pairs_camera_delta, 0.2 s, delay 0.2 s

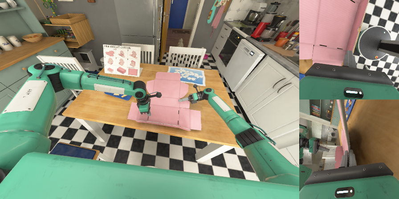R 240 10 786, -95 24 22, 26 16 95, 4. L -4 93 647, 23 69 69, -9 72 -69, 0. Base. Head 6 49. Camera 684, 0 -66 -75

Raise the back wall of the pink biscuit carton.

R: position x=+5 y=+13 z=-1 rotation rx=+17.5 ry=+0.0 rz=-3.4 grip=-4 | L: position x=-1 y=+15 z=-3 rotation rx=-6.2 ry=-10.5 rz=-12.7 | base forward=+0 left=+0 turn_left=+0.0 | head pan=-0.1 tilt=-0.1
